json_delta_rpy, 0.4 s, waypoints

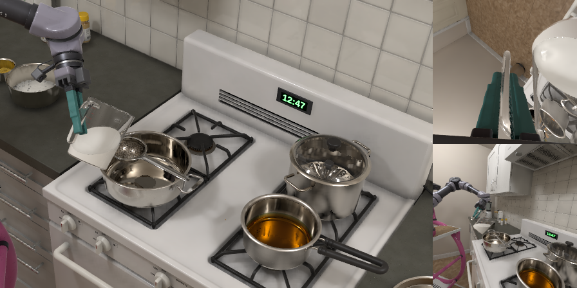R 597 41 267, 12 -77 -62, 50 59 -63, 10. Camera 621 -1203 1203, 18 77 -62, 98 -17 7

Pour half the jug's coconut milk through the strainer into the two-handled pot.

{"arm": {"position": {"x": -1.6, "y": -13.2, "z": -1.7}, "rotation": {"roll": -3.3, "pitch": 2.7, "yaw": -1.0}, "grip": 0.00}}
